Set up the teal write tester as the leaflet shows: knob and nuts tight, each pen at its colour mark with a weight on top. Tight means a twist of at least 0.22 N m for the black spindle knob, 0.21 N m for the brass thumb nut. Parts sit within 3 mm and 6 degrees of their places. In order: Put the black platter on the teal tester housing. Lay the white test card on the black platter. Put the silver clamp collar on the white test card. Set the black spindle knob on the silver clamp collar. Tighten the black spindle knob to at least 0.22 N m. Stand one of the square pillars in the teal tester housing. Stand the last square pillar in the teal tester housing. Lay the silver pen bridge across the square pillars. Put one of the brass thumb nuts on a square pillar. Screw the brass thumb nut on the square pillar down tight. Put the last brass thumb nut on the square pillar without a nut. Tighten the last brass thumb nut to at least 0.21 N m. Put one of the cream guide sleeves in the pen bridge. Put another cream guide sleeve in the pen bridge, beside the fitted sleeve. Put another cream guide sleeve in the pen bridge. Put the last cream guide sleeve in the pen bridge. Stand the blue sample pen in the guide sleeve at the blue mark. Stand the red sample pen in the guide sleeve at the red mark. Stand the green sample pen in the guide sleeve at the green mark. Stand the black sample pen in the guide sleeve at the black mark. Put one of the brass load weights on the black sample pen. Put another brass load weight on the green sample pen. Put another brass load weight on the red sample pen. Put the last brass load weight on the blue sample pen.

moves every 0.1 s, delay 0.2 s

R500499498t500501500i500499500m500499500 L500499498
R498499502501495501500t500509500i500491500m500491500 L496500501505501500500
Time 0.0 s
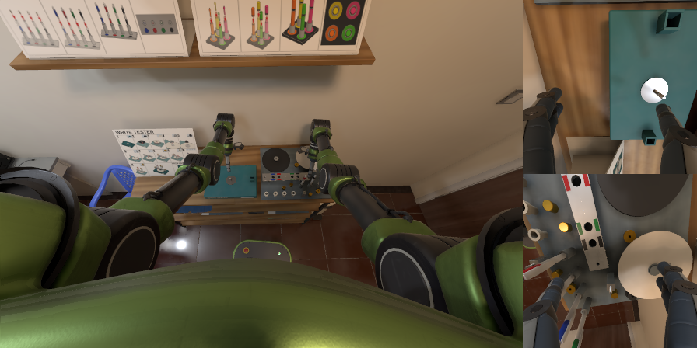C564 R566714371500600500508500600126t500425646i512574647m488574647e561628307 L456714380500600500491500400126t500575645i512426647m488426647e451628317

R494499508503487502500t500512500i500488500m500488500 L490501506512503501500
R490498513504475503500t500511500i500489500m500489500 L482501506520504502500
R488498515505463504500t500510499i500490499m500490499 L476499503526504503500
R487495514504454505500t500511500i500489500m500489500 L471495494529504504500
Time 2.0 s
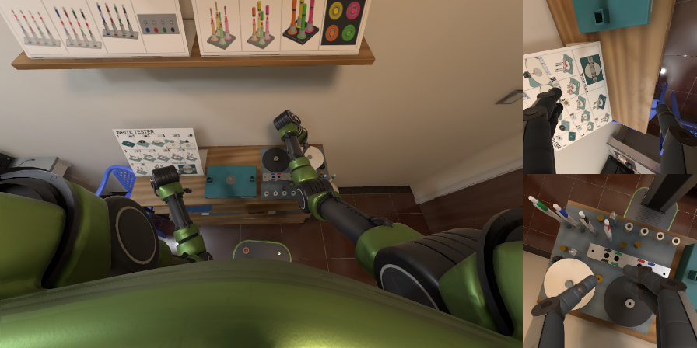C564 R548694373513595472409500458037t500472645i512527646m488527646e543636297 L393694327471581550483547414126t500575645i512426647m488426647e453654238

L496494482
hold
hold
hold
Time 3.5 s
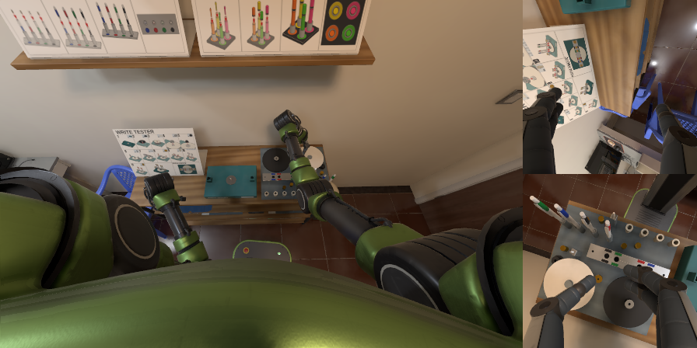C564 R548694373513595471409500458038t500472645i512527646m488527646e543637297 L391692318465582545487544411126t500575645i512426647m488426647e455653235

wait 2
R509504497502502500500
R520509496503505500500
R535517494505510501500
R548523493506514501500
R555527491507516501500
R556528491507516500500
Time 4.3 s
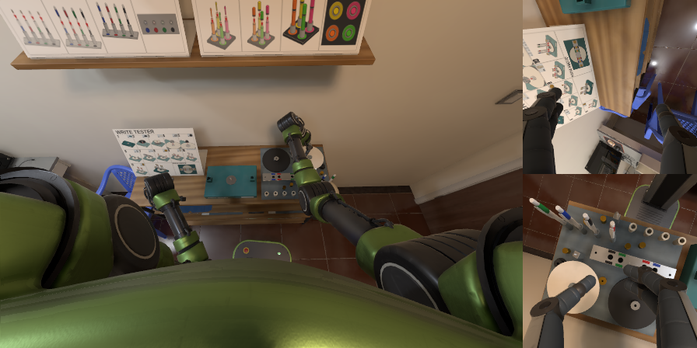C564 R555698372511596474407501464038t500472645i512527646m488527646e548639294 L391692318465582545487544411126t500575645i512426647m488426647e455653235

R548523492507513500500
R536518493505510500500
R521510496503506500500
hold
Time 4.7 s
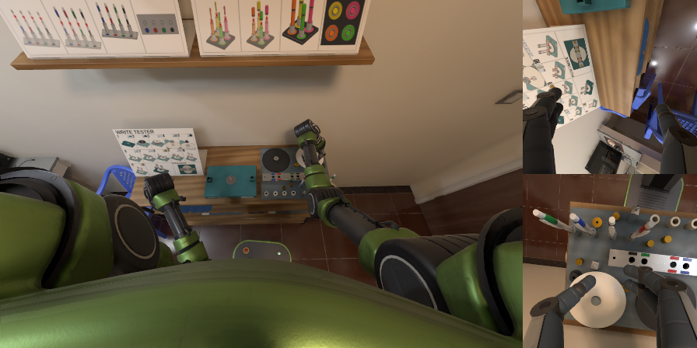C564 R572707370506598480402502481038t500472645i512527646m488527646e554641291 L390692318465582545487544411126t500575645i512426647m488426647e455653235

hold
hold
hold
B500499503
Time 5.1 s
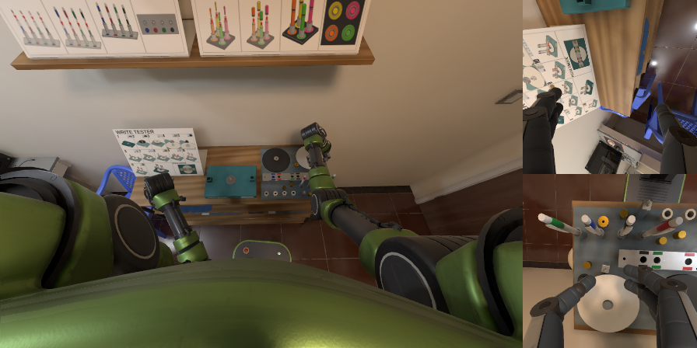C564 R576709369505598481401502485038t500472645i512527646m488527646e555641291 L391692318465582545487544411126t500575645i512426647m488426647e455653235

B500498511
B499496523
B498493535
R500499498 L500499498 B498491546
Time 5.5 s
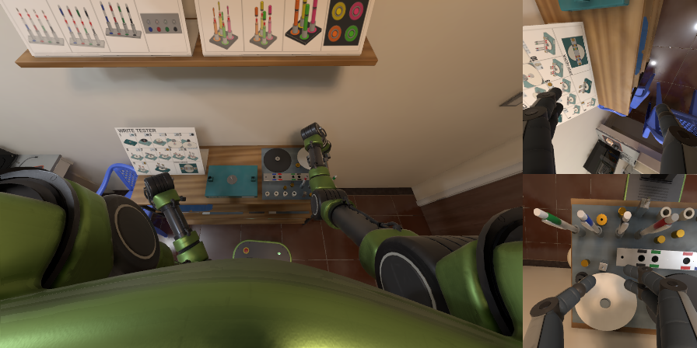C564 R576709369505598481401502485038t500472645i512527646m488527646e556641290 L391692318465582545487544411126t500575645i512426647m488426647e455653235

B498489555
B498487563
B498486570
B498486575
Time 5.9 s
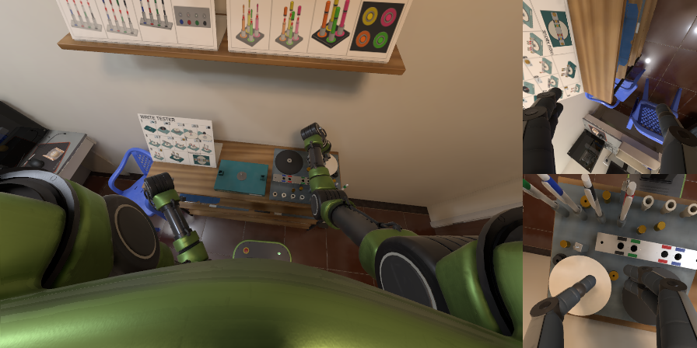C564 R576708369505598481401502485038t500472645i512527646m488527646e556641290 L391692318465582545487544411126t500575645i512426647m488426647e455653236

B498485577
R500499499 B498485577
B498485575
B498486571
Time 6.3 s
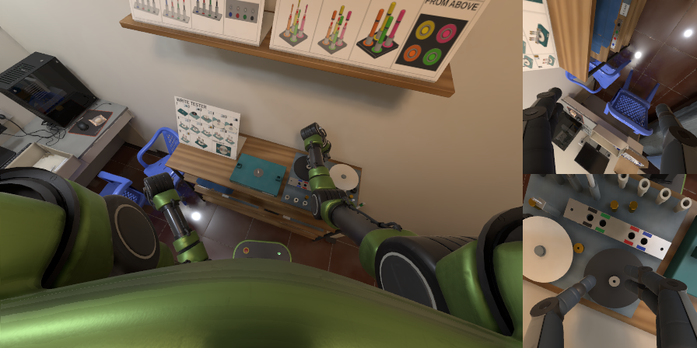C564 R576708369505598481401502485038t500472645i512527646m488527646e555641291 L391692318465582545487544411126t500575645i512426647m488426647e455653235

B498487566
B498489559
B498490550
B498492539
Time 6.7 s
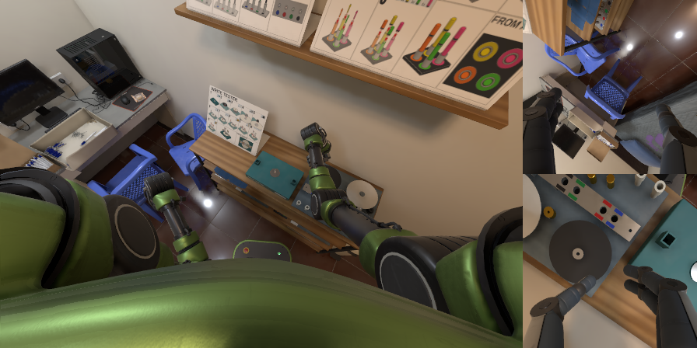C564 R576708369505598481401502485038t500472645i512527646m488527646e555641291 L390692318465582545487544411126t500575645i512426647m488426647e455653235

B499495527
B499497515
hold
hold
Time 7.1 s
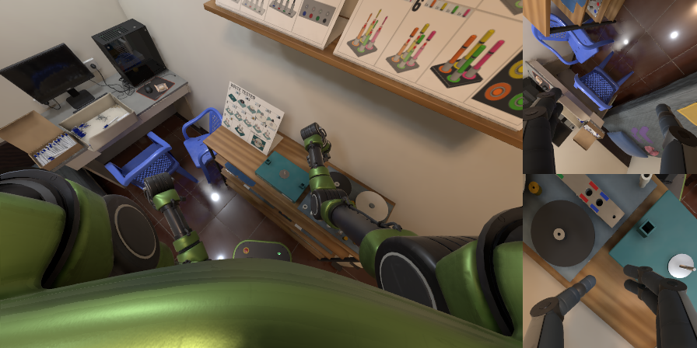C564 R576708369505598481401502485038t500472645i512527646m488527646e555641291 L390692318465582545487544411126t500575645i512426647m488426647e455653235

hold
hold
R509504494501503500500
R519509489503507500500
R535517481505512500500
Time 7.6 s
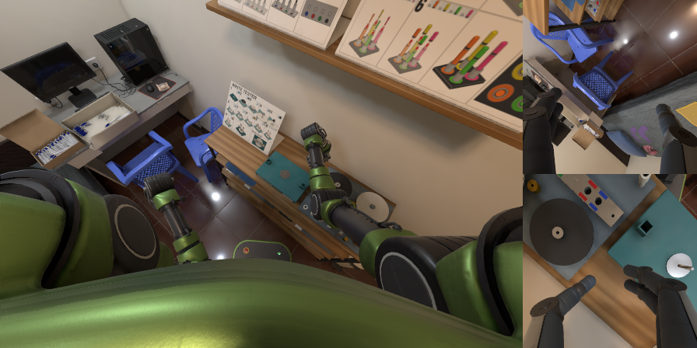C564 R576709369505598482401502485038t500472645i512527646m488527646e556642291 L391692318465582545487544411126t500575645i512426647m488426647e455653235

R547523475507516500500
R555528471508518500500
R557530469508520499500
R557530469509520499500
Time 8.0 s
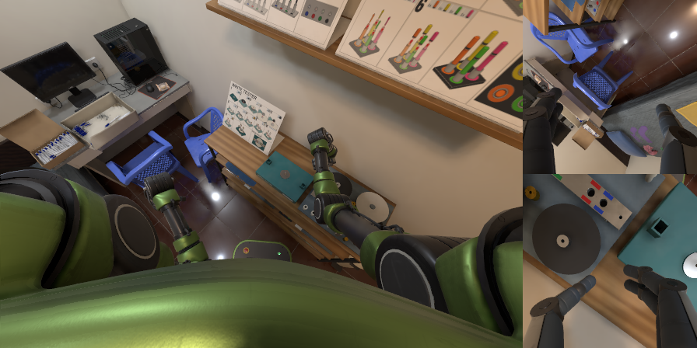C564 R587714363503599486400503499038t500472645i512527646m488527646e561645285 L391692318465582545487544411126t500575645i512426647m488426647e455653235

R555528470509519499500
R546524474507516499500
R534517480506512499500
R520510488
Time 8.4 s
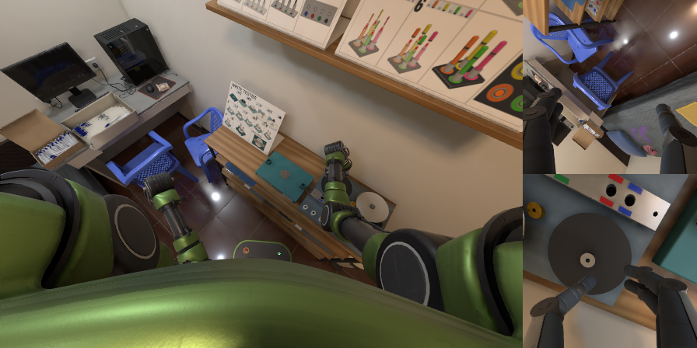C564 R606725354501600496402502522038t500472645i512527646m488527646e566647279 L390692318465582545487544411126t500575645i512426647m488426647e455653235

hold
hold
hold
hold
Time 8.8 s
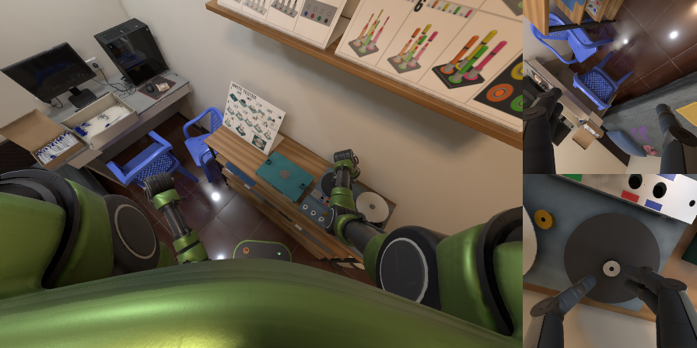C564 R613728350501600500404501529038t500472645i512527646m488527646e567647277 L390692318465582545487544411126t500575645i512426647m488426647e455653235

hold
hold
R499499499
hold
R499499500
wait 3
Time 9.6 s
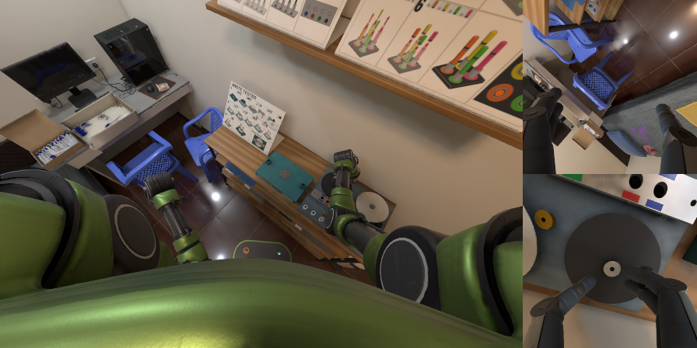C564 R613728350502600500404502529038t500472645i512527646m488527646e568647277 L390692318465582545487544411126t500575645i512426647m488426647e455653235

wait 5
R498509498500501500500
R497519498t500503500i500497500m500497500
R498526498t500505499i500496499m500496499
R499527499t500502500i500497500m500497500
R500519499t500505499i500495499m500495499
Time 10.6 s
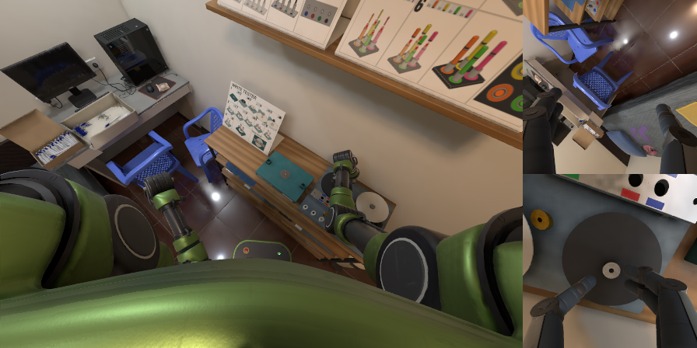C564 R612733350502600499405502530035t500474645i512525646m488525646e568647279 L390692318465582545487544411126t500575645i512426647m488426647e455653235

Rt500511497i500491498m500491498
Rt500502500i500499500m500499500
Rt500496501i500503501m500503501
Rt500495502i500506502m500506502
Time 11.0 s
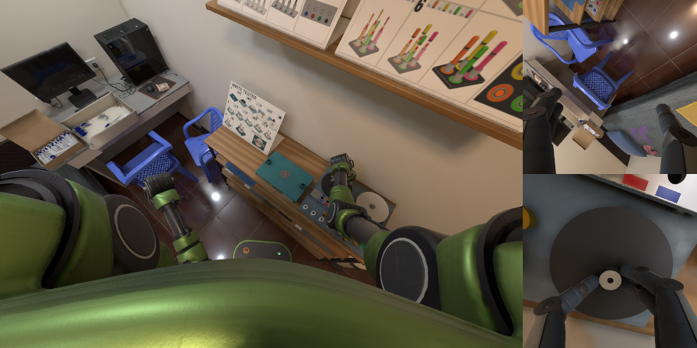C564 R612738350502600500405502530024t500479644i512520645m488520645e569645282 L390692318465582545487544411126t500575645i512426647m488426647e455653235

Rt500495502m500506502
Rt500496502i500506503m500506503
Ri500506502m500506502
R499502499t500497501i500506502m500506502
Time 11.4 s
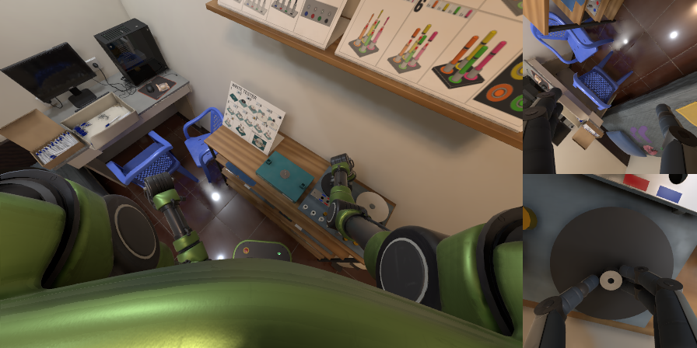C564 R613737350502600500405502530032t500474646i512523646m488523646e569645282 L391692318465582545487544411126t500575645i512426647m488426647e455653235

R499500499i500506502m500507502
Rt500506500i500497501m500497501
R499500498500501500500i500496500m500495500
R499500498500502500500t500507499i500495500
Rt500510496i500491497m500491497
Rt500518492i500486495m500487495
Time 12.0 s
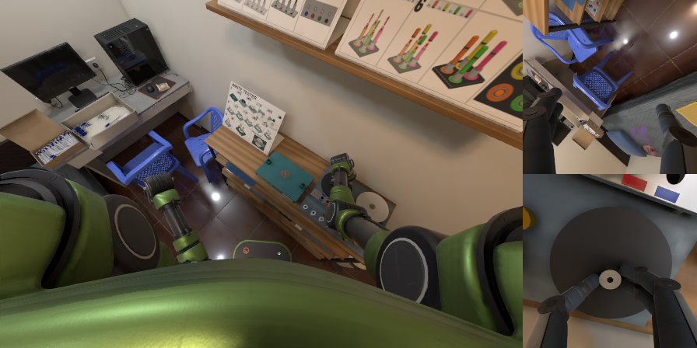C564 R612737350502600500405502531025t500478646i512521647m488520647e569645282 L390692318465582545487544411126t500575645i512426647m488426647e455653235

hold
Rt500514495i500489497m500490497
Rt500512496
R500497499i500490497m500491497
R499488500t500511496
R496476501500499500500i500491497m500492497
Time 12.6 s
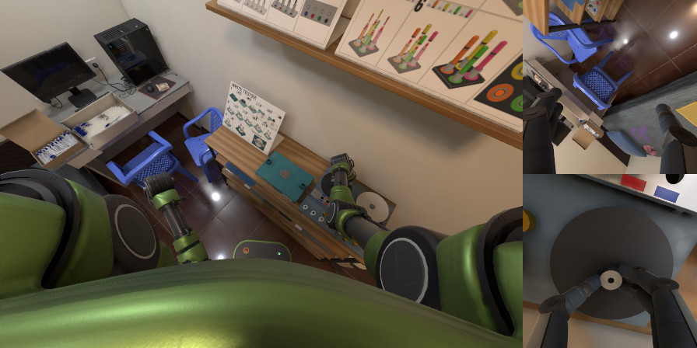C564 R612737350501600500405501532021t500481645i512519646m488518646e569645281 L390692318465582545487544411126t500575645i512426647m488426647e455653235

R484465505499497501500t500510497m500492498
R469461509499494501500
R451461514500491502500
R437465516500488502500t500510497i500492498m500493498
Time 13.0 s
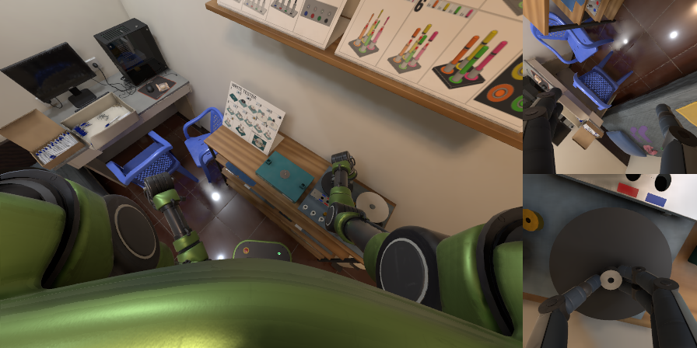C564 R609730351501600499405501530021t500481645i512519646m488518646e566647278 L390692318465582545487544411126t500575645i512426647m488426647e455653235

R429470516500486502500t500509497
R426476515500485502500i500493498
R424481514501485502500t500508498m500494498
R423485514501485502500t500507498
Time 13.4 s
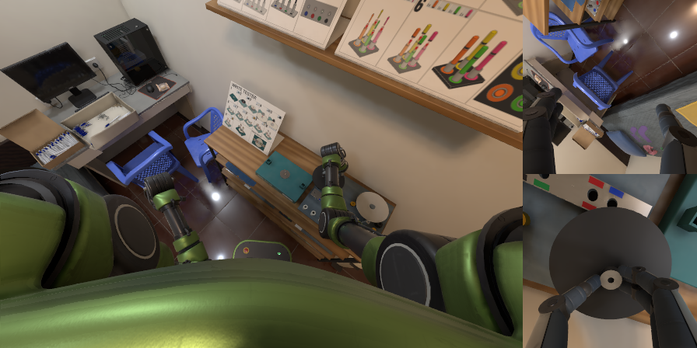C564 R589719356500600499401500517021t500480645i512519647m488518646e559649275 L390692318465582545487544411126t500575645i512426647m488426647e455653235

R423488513500485502500i500493498m500495498
R422491512500485502500t500506498i500494498
R423495512500484502500
R425499511500485501500
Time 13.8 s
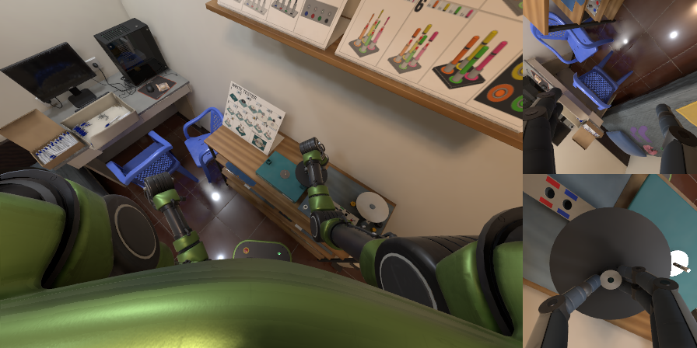C564 R560714362498600499400498497022t500480645i512519647m488518646e552649276 L390692318465582545487544411126t500575645i512426647m488426647e455653235

R437502509500487501500
R452504506500491501500
R472503503500494501500
hold
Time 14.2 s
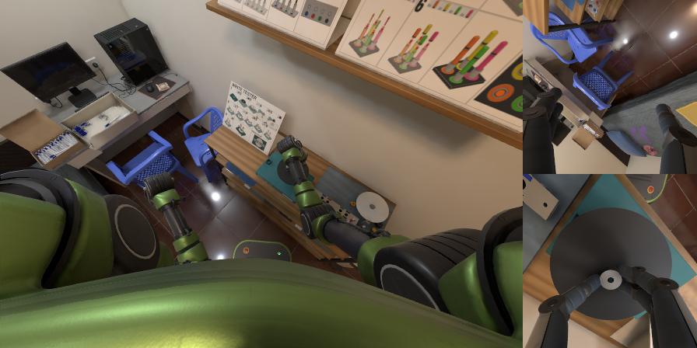C564 R540715365498600499402498483022t500480645i512519647m488518646e545646280 L391692318465582545487544411126t500575645i512426647m488426647e455653235

hold
hold
hold
hold
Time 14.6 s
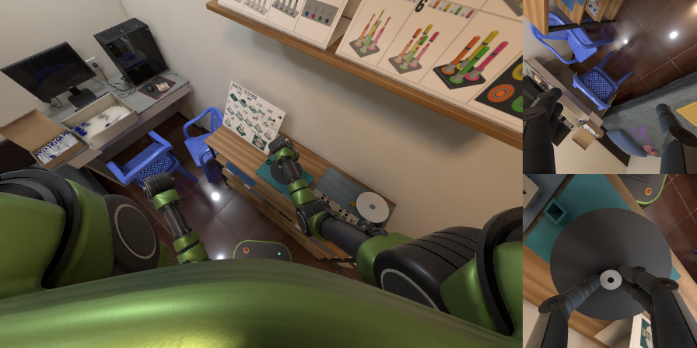C564 R535715366497600499402497479022t500480645i512519647m488518646e544646281 L391692318465582545487544411126t500575645i512426647m488426647e455653235

hold
hold
hold
hold
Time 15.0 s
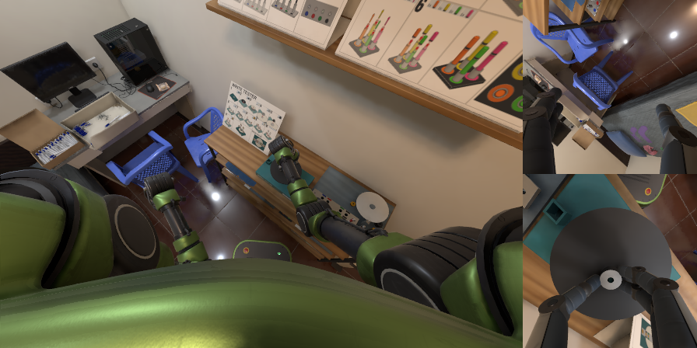C564 R535715366497600499402497479022t500480645i512519647m488518646e544646281 L391692318465582545487544411126t500575645i512426647m488426647e455653235

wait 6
R501505499500500498500
R502510498500500497500
R501511498500500497500
R501507499
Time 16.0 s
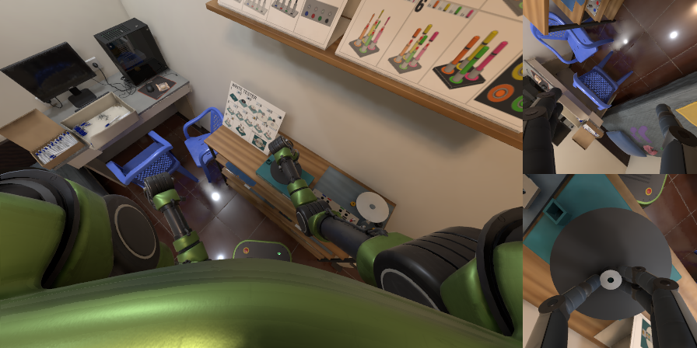C564 R535717366499600499402499479022t500480645i512519647m488518646e543646281 L391692318465582545487544411126t500575645i512426647m488426647e455653235

R500505499
R501506499
hold
hold
